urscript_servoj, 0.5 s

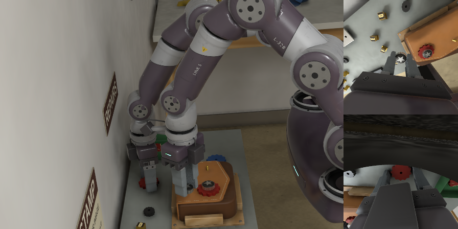R joints -5 44 22 81 0 32 -10, 509 -148 13, 1 0 -100, 26 -96 0, 64. L joints -21 26 6 115 0 32 164, 397 59 126, 0 0 -100, -61 -79 0, 29. Torso joints 719. Base. Camera 333 1141 857, 7 -89 -45, -100 -3 -9
servoj([-0.0905, 0.7717, 0.3918, 1.4058, 0.0017, 0.5594, -0.1787]) # right
rq_move(83) # right
servoj([-0.3726, 0.4538, 0.1112, 2.0101, -0.0062, 0.5633, 2.8571]) # left
rq_move(176) # left
set_torso([0.719])
set_base([0.000, 0.000, 0.0000])

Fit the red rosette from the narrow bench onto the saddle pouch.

servoj([-0.0905, 0.7779, 0.3929, 1.4019, 0.0039, 0.5561, -0.1809]) # right
rq_move(134) # right
servoj([-0.3722, 0.4549, 0.1107, 2.0085, -0.0059, 0.5649, 2.8564]) # left
rq_move(202) # left
set_base([0.000, 0.000, 0.0001])
